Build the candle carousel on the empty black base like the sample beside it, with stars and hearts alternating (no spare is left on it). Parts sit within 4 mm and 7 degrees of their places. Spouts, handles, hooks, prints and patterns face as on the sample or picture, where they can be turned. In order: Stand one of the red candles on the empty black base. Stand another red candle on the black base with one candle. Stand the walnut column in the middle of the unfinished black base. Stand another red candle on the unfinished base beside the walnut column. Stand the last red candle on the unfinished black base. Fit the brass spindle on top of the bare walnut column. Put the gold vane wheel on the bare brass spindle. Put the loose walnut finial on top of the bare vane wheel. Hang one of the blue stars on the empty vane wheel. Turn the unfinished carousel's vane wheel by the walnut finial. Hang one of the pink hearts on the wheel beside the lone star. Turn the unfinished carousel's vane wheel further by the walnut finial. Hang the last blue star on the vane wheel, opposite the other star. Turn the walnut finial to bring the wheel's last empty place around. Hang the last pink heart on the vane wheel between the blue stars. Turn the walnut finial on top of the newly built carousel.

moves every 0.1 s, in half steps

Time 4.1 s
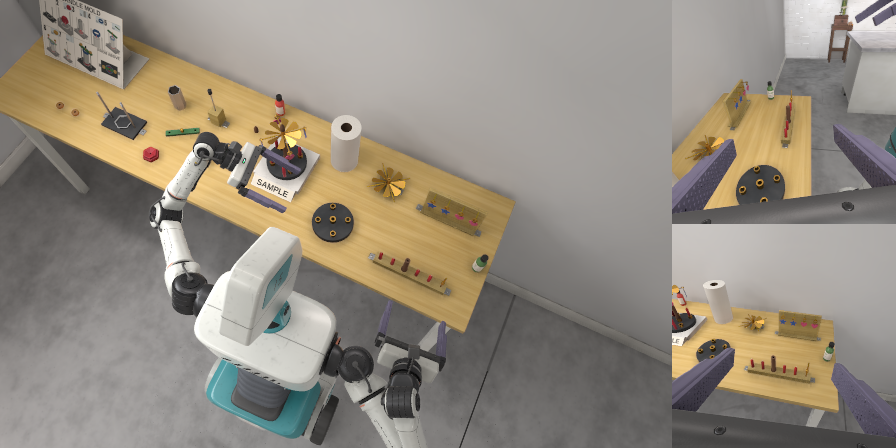C566 R559809328524552582594509466128e561835233 L478827423586544473474491404128e380855415

hold
B498500495
B495500482
B490500465
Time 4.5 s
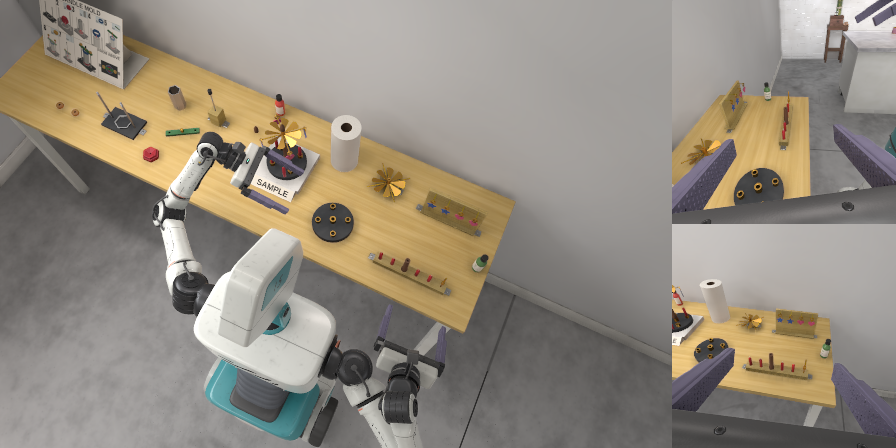C566 R559810323527552581592509462128e559835230 L482827421585544470471491405128e382855416

R501500497 B485501450
R500500496 L501500497 B481501441
L502500499 B480501436
B481501437
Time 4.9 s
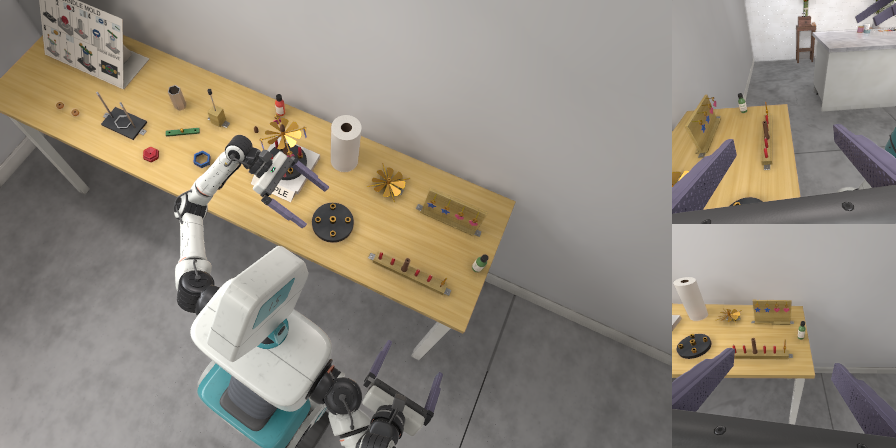C566 R556810297542552574584510446128e539836207 L498827407577544455454491412128e398855421

B483501443
B486501454
B491501469
L499500501 B496500486
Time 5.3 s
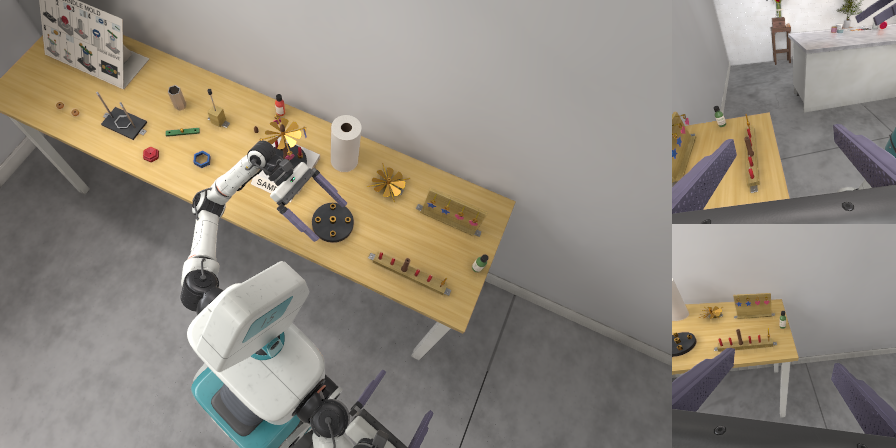C566 R550809280551552568576510436128e520836192 L507827397571544445443491418128e412855424

R501500504 L497500503
hold
hold
hold
hold
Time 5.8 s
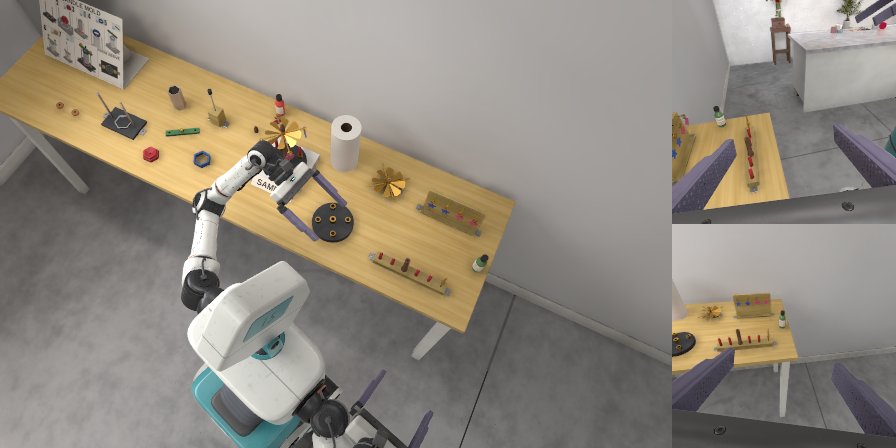C566 R551809281551552568576509436128e520835191 L507827398571544445443491418128e412855424

L514522500501494501460
L528546501503488503460
L541566502504482504460
L549580503506478506500
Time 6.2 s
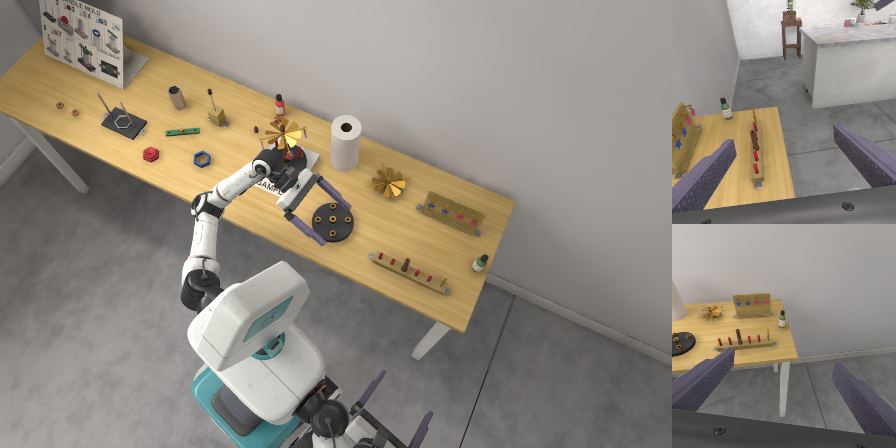C566 R551809281551552568576509436128e520835191 L512836398575547452450491414127e411859423

L554584501506476506500
L554586501506474506460
L552586503506474506460
L552586503504476504463
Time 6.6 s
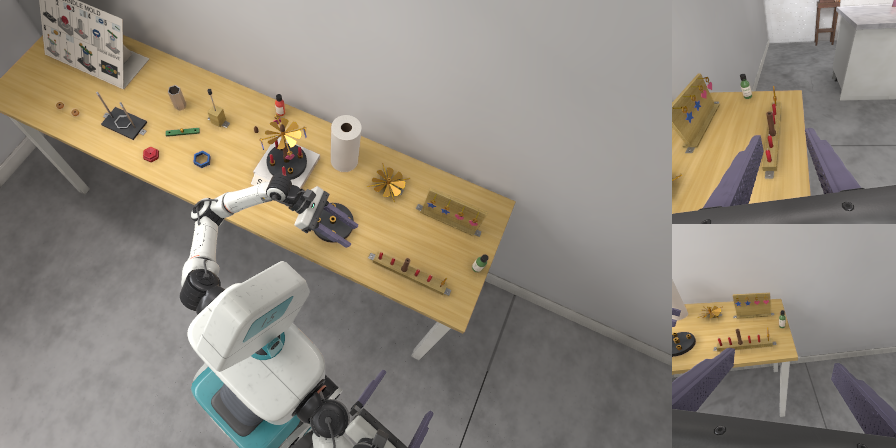C566 R551809281551552568576509436128e520835191 L524855398580552469468493405048e410865420

L552586503504476504500
L551586501506476506500
L551584504507476507500
L551584504506474506500
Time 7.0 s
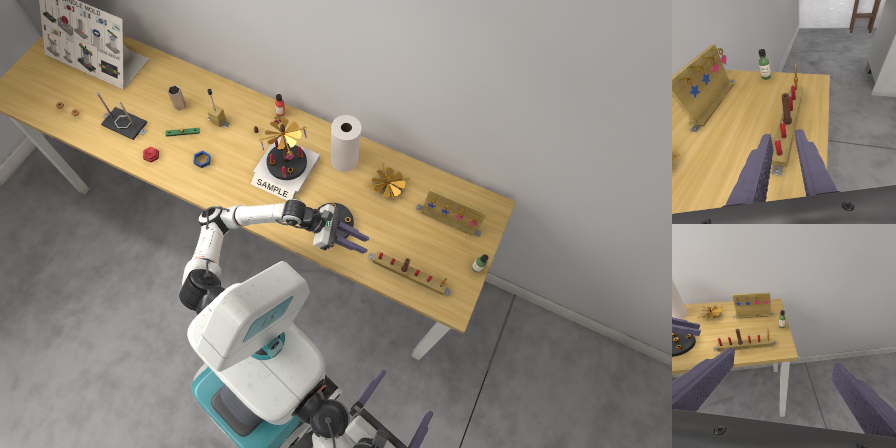C566 R551809281551552568576509436128e520835191 L536875399581556486486496401030e416872417

L551584504506474506500
L549580505507476504500
L544566505506482503500
L535552505503490503500
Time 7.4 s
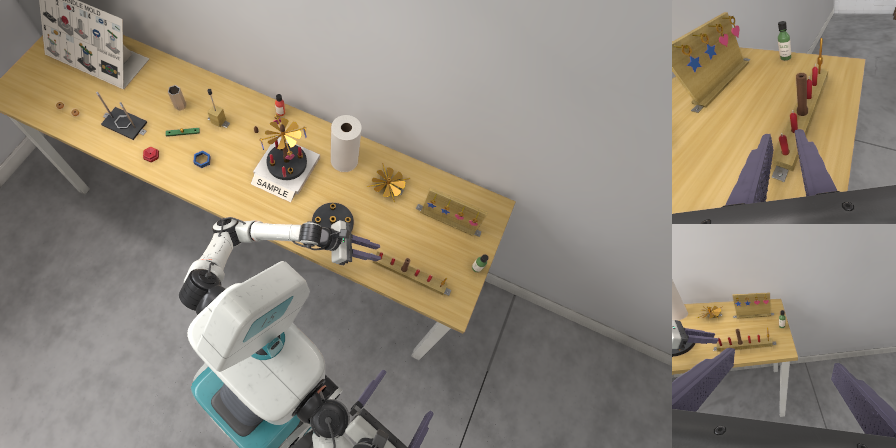C566 R551809281551552568576509436128e520835191 L547892399581559502503499400030e425881411

L527538505
L518524502500498500500
L511512500
L503504500
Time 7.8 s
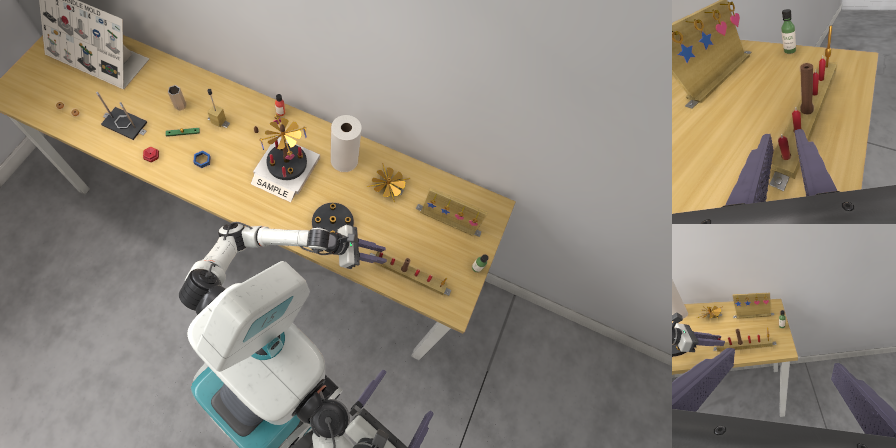C566 R551809281551552568576509436128e520835191 L552898400580560504505500400030e428883408

hold
hold
L500500500500500500476
hold
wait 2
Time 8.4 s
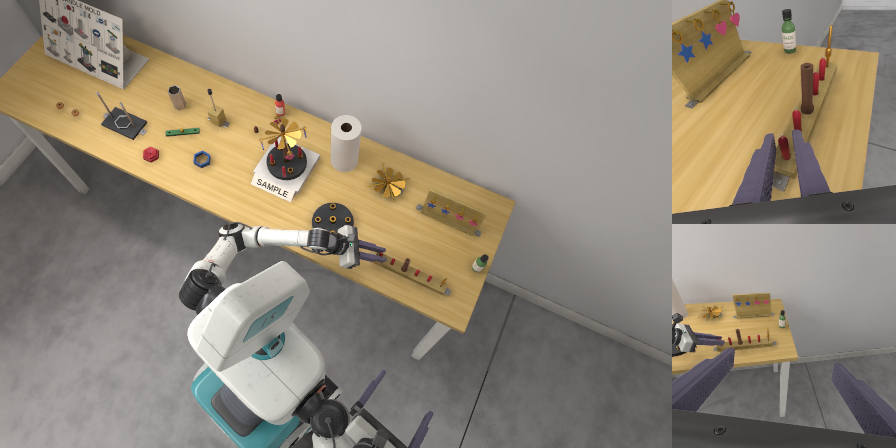C566 R551809281551552568576509436128e520835191 L552898400580560504505500400012e428883408

hold
hold
L500496500
L500478500
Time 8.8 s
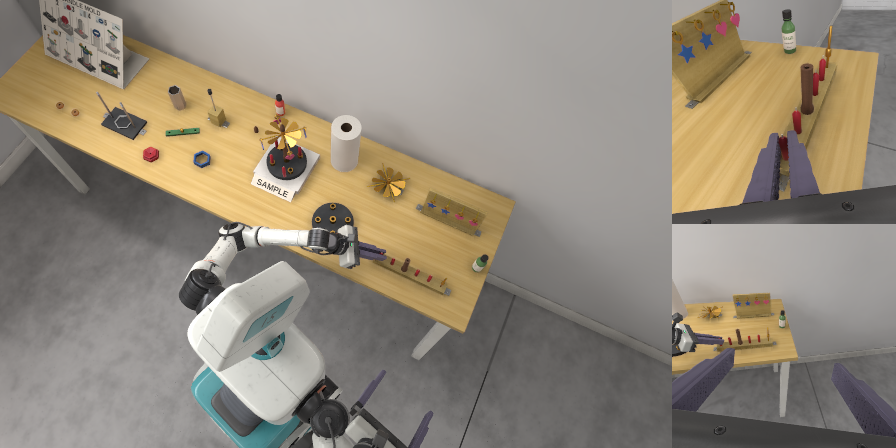C566 R551809281551552568576509436128e520835191 L551897400580560504505500400011e428883408

L499460501
L491458511500496500500
L482464525500492500500
L463470549500486500500
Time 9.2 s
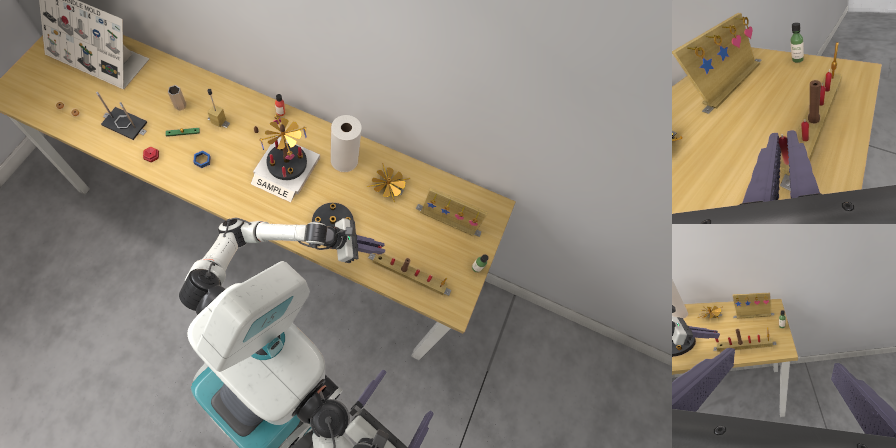C566 R551810281551552568576509436128e520835191 L549888404580560508509500400011e428880411

L446478571500480500500
L434486582500478500500
L433492586500478500500
L433498586500478500500
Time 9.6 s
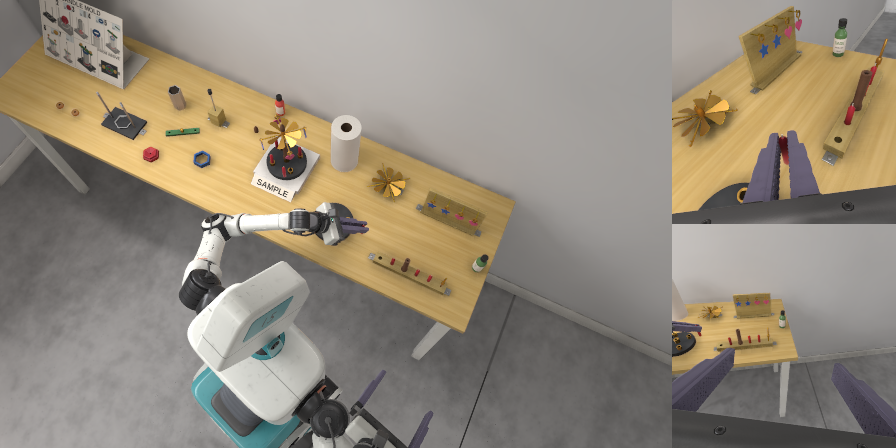C566 R551809281551552568576509436128e520835191 L534885422578559521526499403011e415877414

L436502583501478501500
L449510565501482501500
L466516543500486500500
L482512522
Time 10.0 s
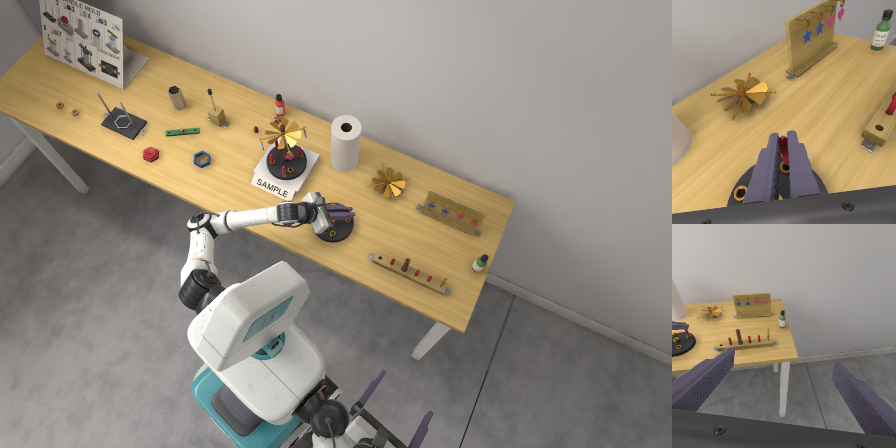C566 R551809281551552568576509436128e520835191 L524888435575560530538500407011e405875414

hold
hold
hold
L503508500
L503516500
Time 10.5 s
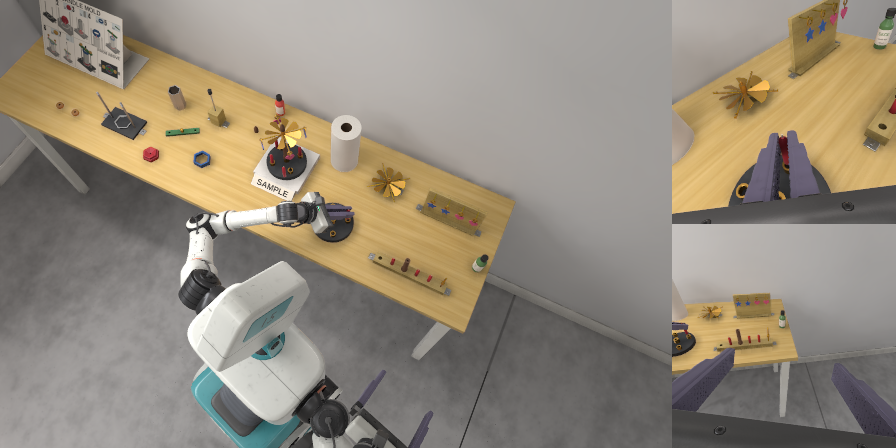C566 R551809281551552568576509436128e520835191 L524888435574560530538500407011e404876413

L503520500
L501522499
L500522500
L500524500
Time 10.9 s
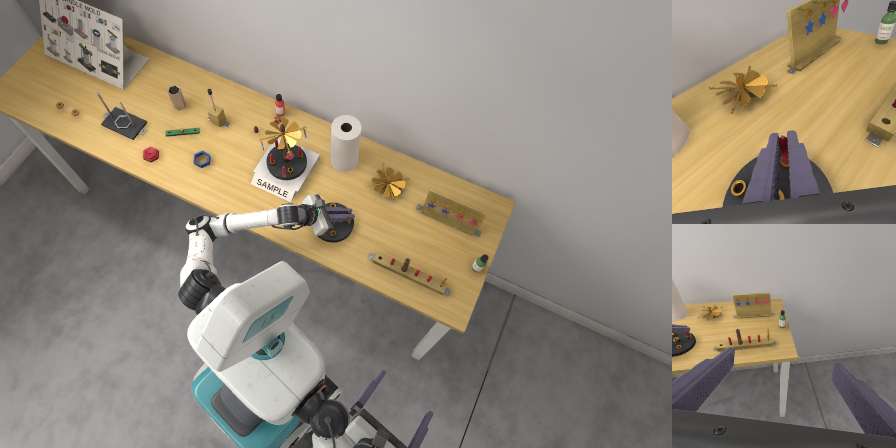C566 R551809281551552568576509436128e520835191 L524892435575559530538500407011e403877412

L499526499
L499528499498500504500
L500522500
hold
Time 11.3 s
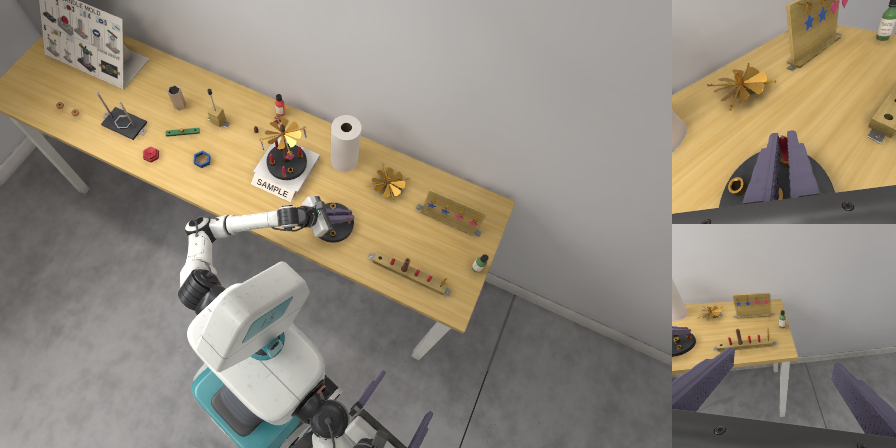C566 R550809281551552568576509436128e520835191 L524895435575559531538500407011e403878411

hold
L500510500499500501519
L501502499500500500500
L501500499
hold
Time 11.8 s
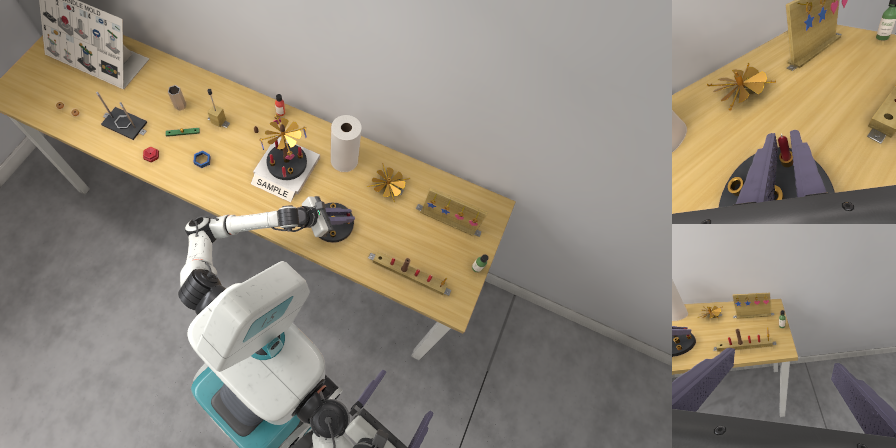C566 R551810281551552568576509436128e520835191 L524895435575559531538500407029e403878411

hold
hold
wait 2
L486482494
L473464487
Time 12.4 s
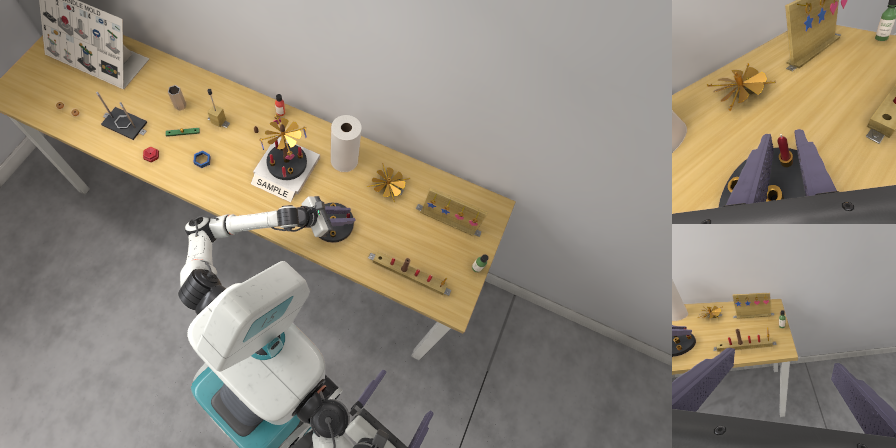C566 R551809281551552568576509436128e520835191 L523893434575559530538500407030e402878411

L478460474500504500500
L494464456500510500500
L517468434500516500500
L539476413499518501500
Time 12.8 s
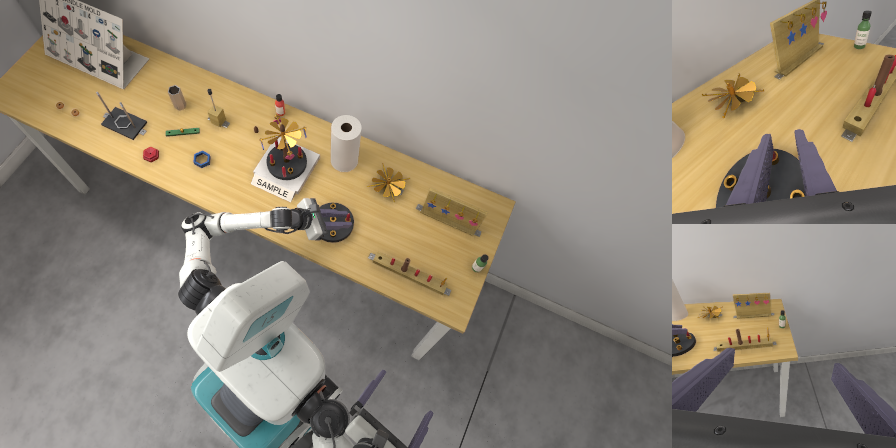C566 R551809281551552568576509436128e520835191 L522885424577559525531500405030e402875413

L559486411500520500500
L571498415500520500500
L578510423500520500500
L582520433500522500500
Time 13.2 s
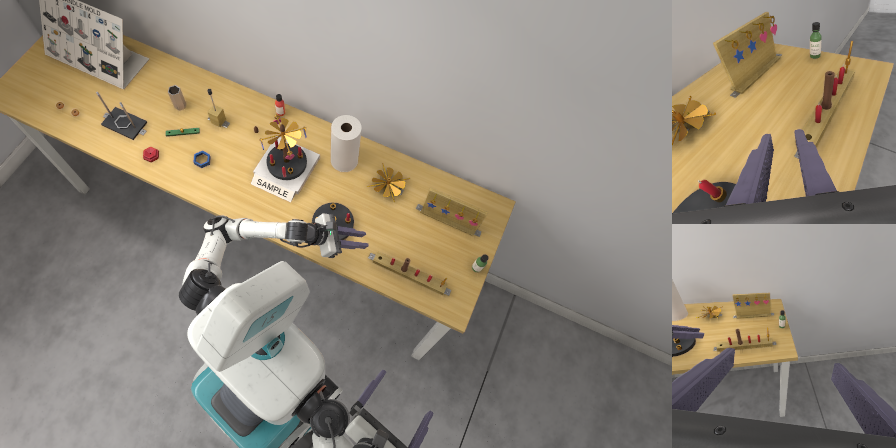C566 R551809281551552568576509436128e520835191 L537884406579559513516500401030e419879412

L588530444500522500500
L587536455500518500500
L571542471499514499500
L553542486499510499500
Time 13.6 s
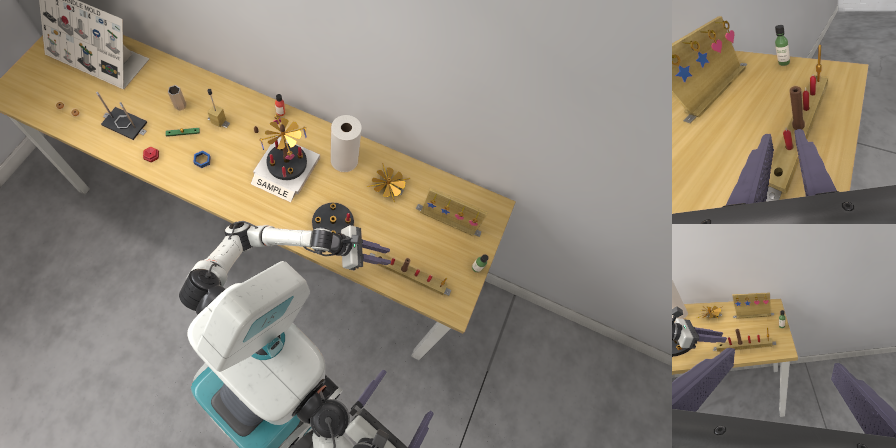C566 R551810281551552568576509436128e520835191 L555892395580560502502500400030e434882408

L535536497500506500500
L523528501
L511514503
hold
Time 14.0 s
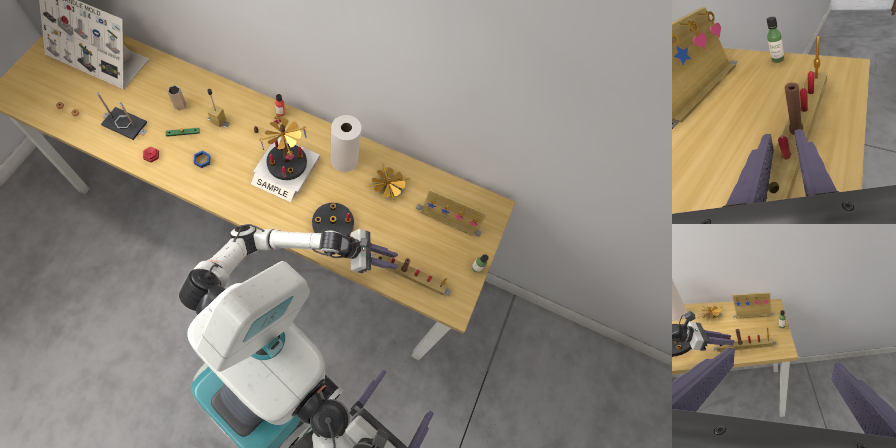C566 R551809281551552568576509436128e520835191 L561898395580560500499500400030e437883406

L500500500
hold
L500500500500500500477
hold
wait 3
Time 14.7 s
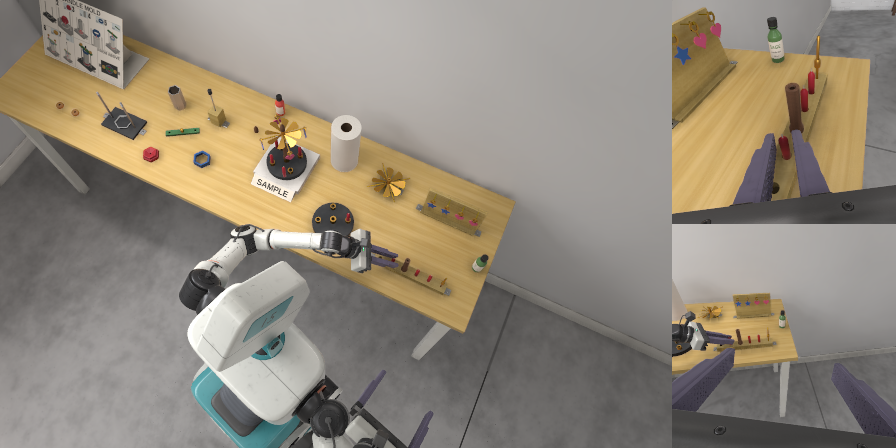C566 R551809281551552568576509436128e520835191 L561898395580560500500500400011e437883406

hold
L500498500
L500480500
L499462501
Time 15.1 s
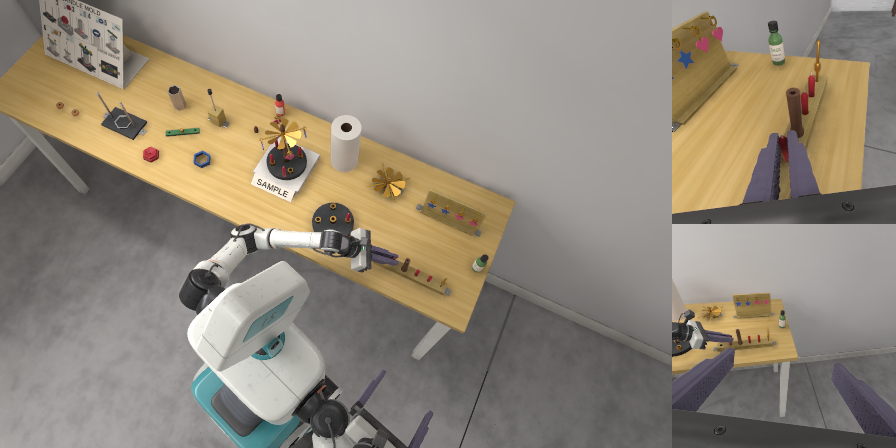C566 R551809281551552568576509436128e520835191 L561895395580560500500500400011e438882407

L497456511500496500500
L496460528500492500500
L490466556500488500500
L480472583500484500500
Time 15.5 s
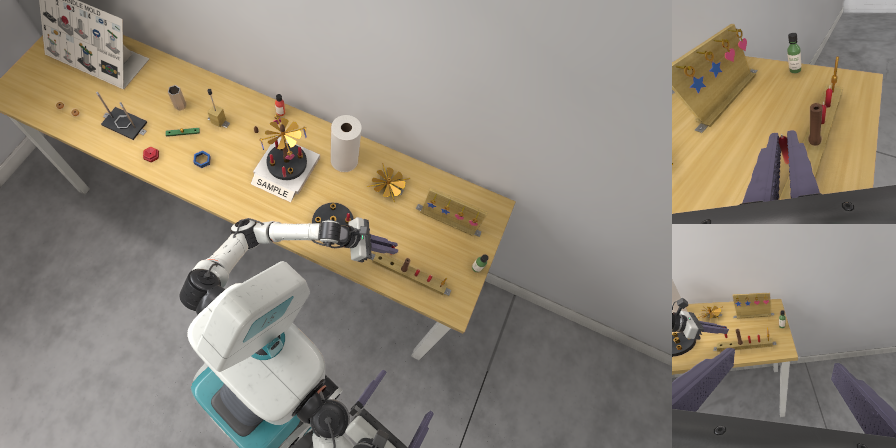C566 R551810281551552568576509436128e520835191 L559886404580560506507500400011e439879409

L467478595500482500500
L458484598500480500500
L447490592500478500500
L437494588500478500500
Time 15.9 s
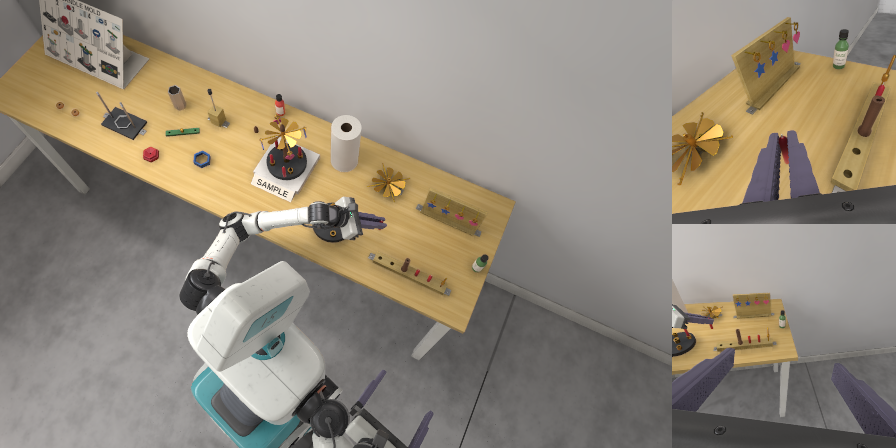C566 R551809281551552568576509436128e520835191 L549883425578559518522500403011e430876414

L429494582500480500500
L422498575500480500500
L415500567500480500500
L410504556500480500500
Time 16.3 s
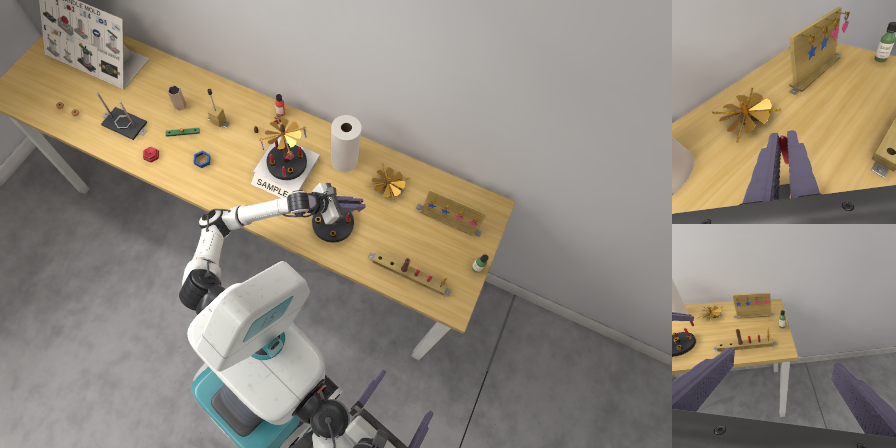C566 R551809281551552568576510436128e520835191 L530882441575559530537500407011e414874416

L407510544500480500500
L410514536501480501500
L429520524501484501500
L453524512500490500500
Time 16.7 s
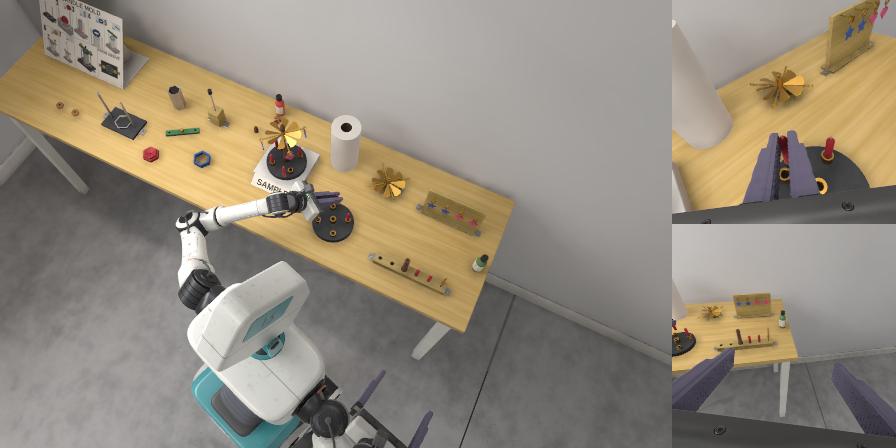C566 R551809281551552568576509436128e520835191 L513886448570559539549500413011e397872413

L477514505
L493504501499498501500
hold
hold
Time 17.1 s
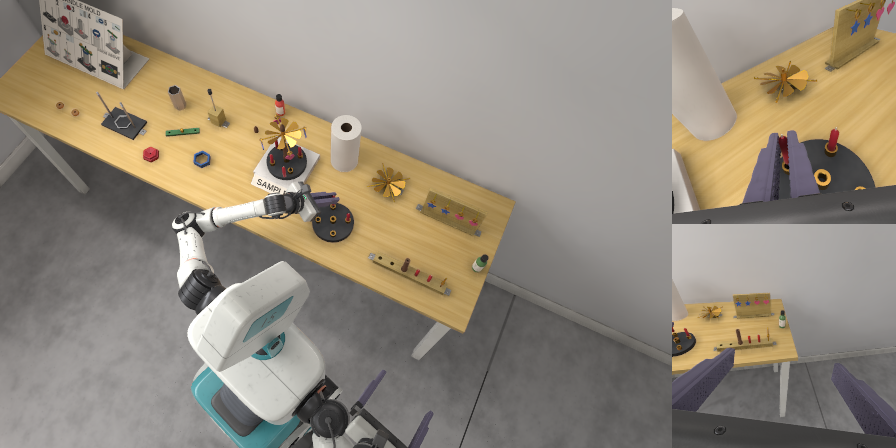C566 R551809281551552568576509436128e520835191 L511887448570560540550500413011e394872412

L500510500
L500518500501500499500
L500520500
L500520500
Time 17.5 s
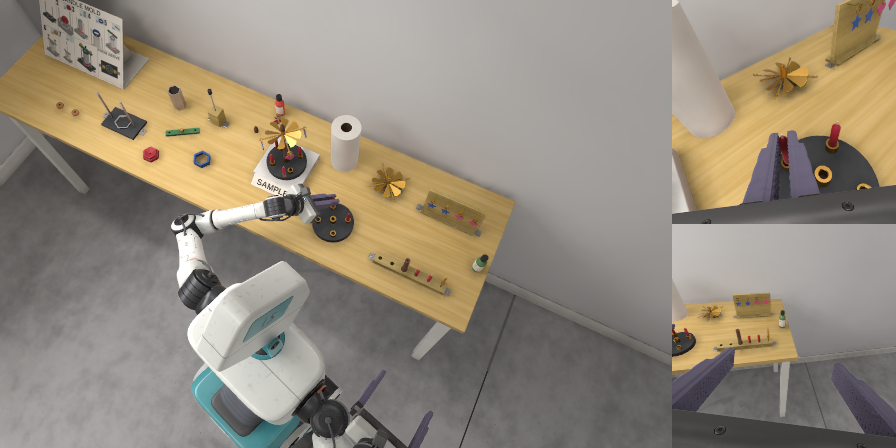C566 R551809281551552568576509436128e520835191 L511891448570559541550500414011e393873411

L500522500
L500524500
L499532499496500504500
L500534500
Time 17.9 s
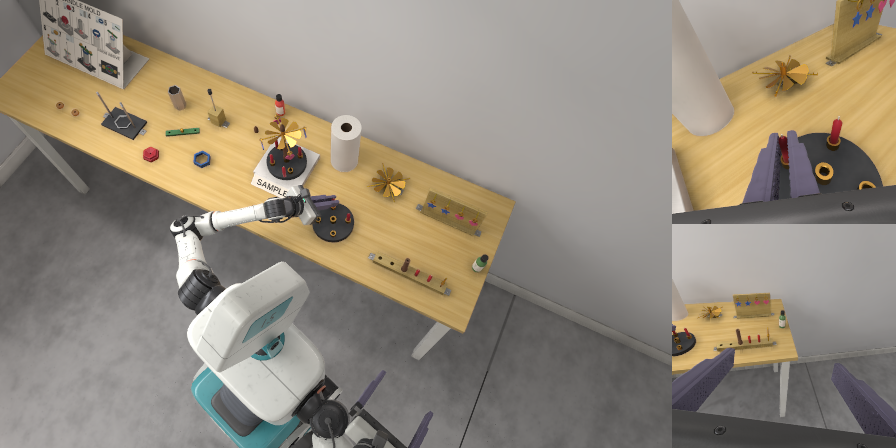C566 R551809281551552568576509436128e520835191 L511893448570558541550500413011e392874410

L499532499
hold
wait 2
L500510500497500503519
L500502500500500500500
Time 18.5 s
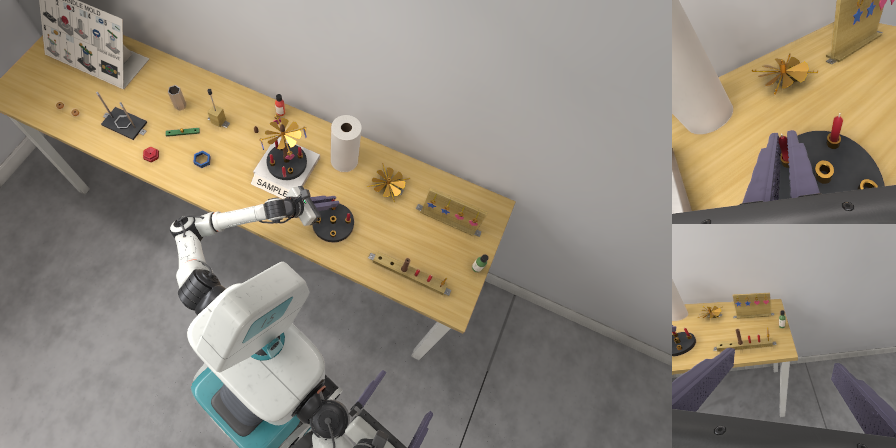C566 R551810281551552568576509436128e520835191 L511894448570558541550500413011e392875410

L500500500
hold
hold
hold
hold
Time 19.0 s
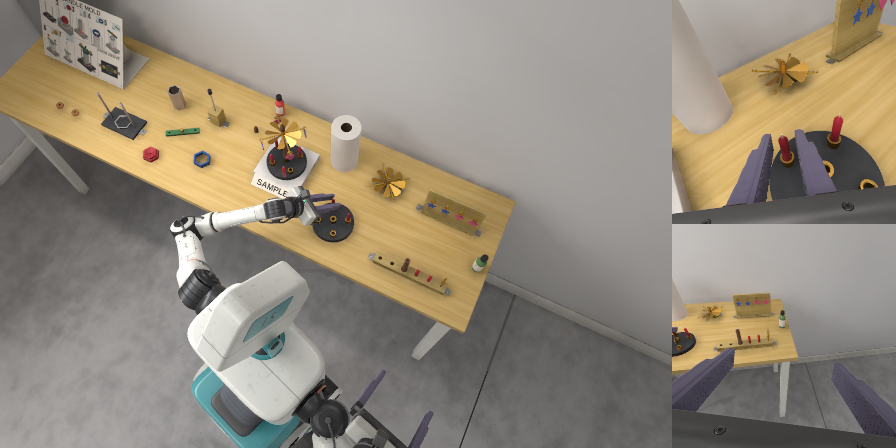C566 R551809281551552568576509436128e520835191 L511894448570558541550500413030e392875410

hold
L485480490
L471456481500502500500
L467434474500508500500e464450512
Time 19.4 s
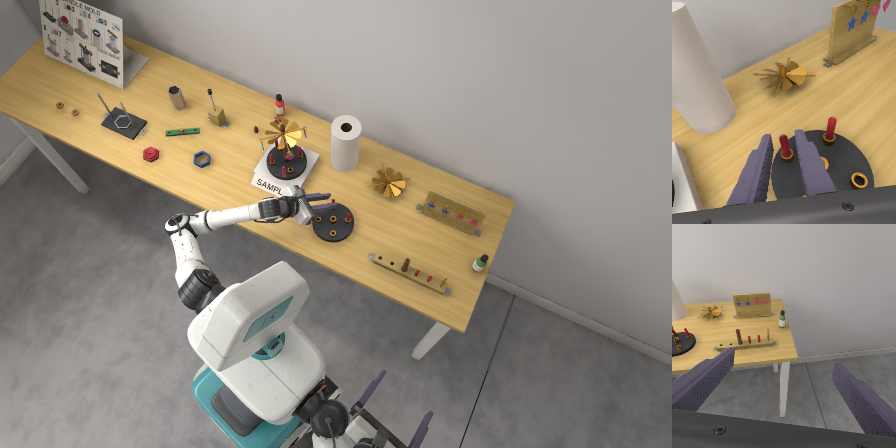C566 R551809281551552568576509436128e520835191 L507887445571558540549500413030e389872410

L471416470500514500500e466440516
L482406467500516500500e481446518
L494402467500516500500
L505400468500516500500
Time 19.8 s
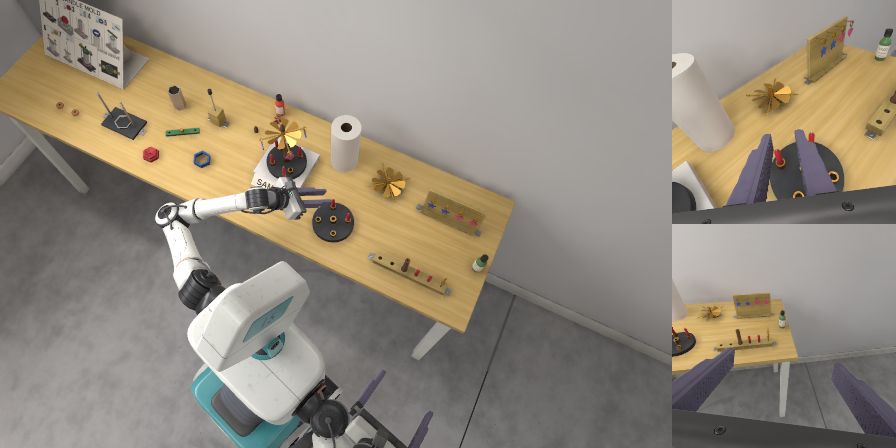C566 R551809281551552568576509436128e520835191 L503866438575558532538501408030e384860414

L512402466499516501500
L519402468500516500500
L525404468500518500500
L531408465500518500500
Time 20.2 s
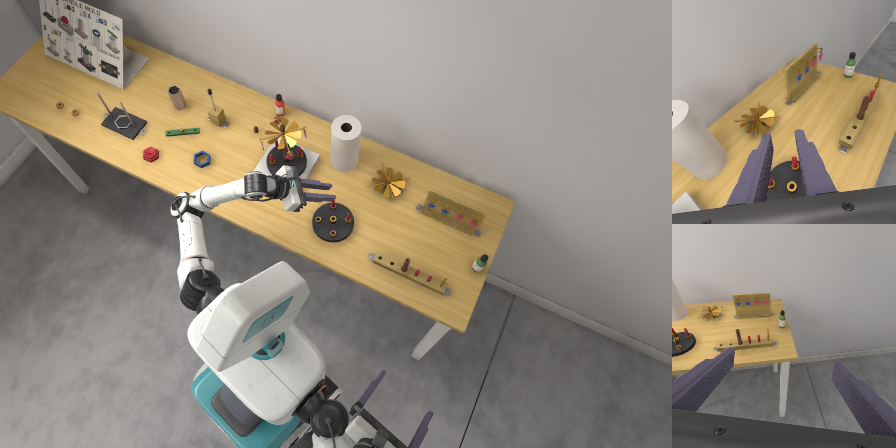C566 R551809281551552568576509436128e520835191 L508844431578558521526500403030e396855421

L538410461500516500500
L546414459499516499500
L555422456499516499500
L565436452500516500500
